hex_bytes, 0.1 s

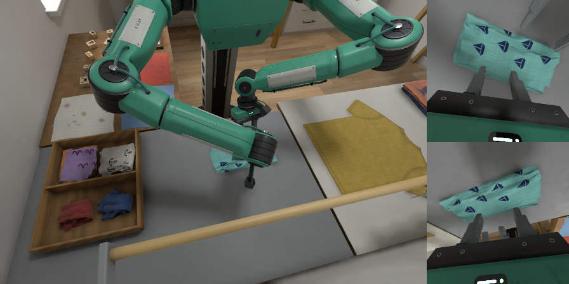R 128 623 335, -2 91 42, -100 -1 -3, 57. L 152 641 434, 14 93 -35, -92 -1 -38, 45. Base. Camera 719, 2 85 52, 100 -3 0

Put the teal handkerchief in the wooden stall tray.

7D979183E7B17FD75074F7C18548487C282288E985800800800
